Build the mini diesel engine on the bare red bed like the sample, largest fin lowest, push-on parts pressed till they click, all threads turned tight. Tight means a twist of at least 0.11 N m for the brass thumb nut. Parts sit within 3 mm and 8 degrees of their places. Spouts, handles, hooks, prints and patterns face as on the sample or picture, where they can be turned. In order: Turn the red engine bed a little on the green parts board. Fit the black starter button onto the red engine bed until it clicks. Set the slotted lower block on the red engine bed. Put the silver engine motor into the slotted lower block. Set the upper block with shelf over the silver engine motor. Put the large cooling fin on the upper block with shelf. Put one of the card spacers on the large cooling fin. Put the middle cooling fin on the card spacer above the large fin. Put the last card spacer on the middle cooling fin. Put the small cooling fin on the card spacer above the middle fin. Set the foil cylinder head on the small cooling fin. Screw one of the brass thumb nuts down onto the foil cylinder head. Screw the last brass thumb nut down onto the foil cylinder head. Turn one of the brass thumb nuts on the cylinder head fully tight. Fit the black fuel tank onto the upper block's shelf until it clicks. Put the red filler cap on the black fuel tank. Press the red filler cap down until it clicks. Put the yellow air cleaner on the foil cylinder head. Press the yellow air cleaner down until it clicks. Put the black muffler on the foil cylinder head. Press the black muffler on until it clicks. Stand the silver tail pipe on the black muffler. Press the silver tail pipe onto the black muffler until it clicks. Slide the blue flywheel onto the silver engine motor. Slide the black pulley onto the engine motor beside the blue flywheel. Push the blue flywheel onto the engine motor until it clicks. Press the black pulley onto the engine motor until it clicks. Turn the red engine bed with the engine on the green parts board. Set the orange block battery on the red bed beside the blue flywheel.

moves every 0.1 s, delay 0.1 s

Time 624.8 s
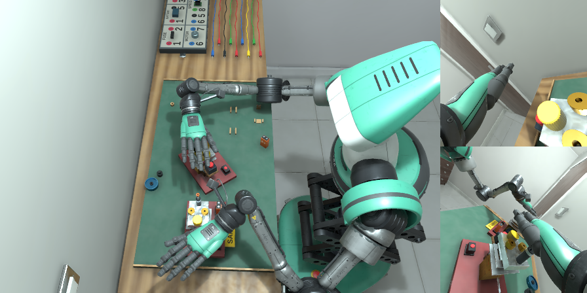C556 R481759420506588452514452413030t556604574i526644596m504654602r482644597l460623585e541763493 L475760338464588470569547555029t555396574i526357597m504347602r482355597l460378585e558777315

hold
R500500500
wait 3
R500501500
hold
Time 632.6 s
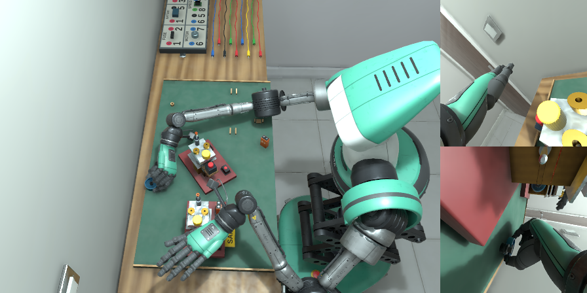C556 R440784410430561463547500412024t515519624i515573625m506543572r490540564l479539558e537763477 L475760338464588470569547555029t555396574i526357597m504347602r482355597l460378585e558776315

Rt502524494i503477494m500500497r500500497l501500498
Ri502477494m500500497l501501498
R500500500m500500497r500500497l500500498
Rm500500497l500500498
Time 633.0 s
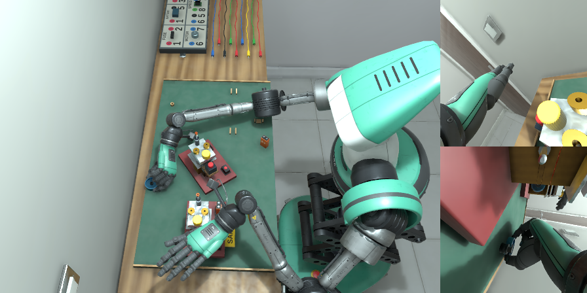C556 R440784410430561463547500412023t515520624i516572625m506544569r490540561l479540555e537763477 L475760338464588470569547555029t555396574i526357597m504347602r482355597l460378585e558776315

R500497500m500500497r500501497l500500498
R500492500
R500486500m500500497r500501498l500501498
R500483500
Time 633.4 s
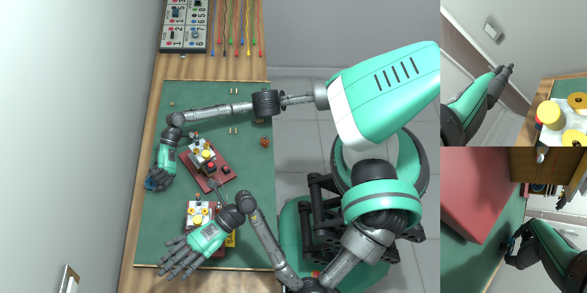C556 R440782410430561463547500412023t515520624i515572625m506544565r490541558l479540553e536762477 L475760338464589470569547555029t555396574i526357597m504347602r482355597l460378585e558776315

R500488500
R501499500m500501499r499501499l500501499
R501506500
R500505500
